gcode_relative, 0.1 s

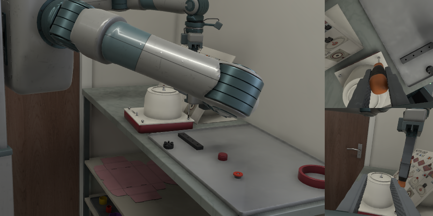R 520 -138 198, 19 98 -5, 98 -19 0, 50. L 621 -46 198, 0 0 -100, -53 -85 0, 29. Base. Camera -430 -1273 554, 58 76 -28, 81 -59 5

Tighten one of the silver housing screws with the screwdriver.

T1 G91 G1 X0.3 Y0.0 Z-0.2
T2 G91 G1 X0.5 Y0.2 Z3.9 A-0.1 B0.1 C2.8 S18.6
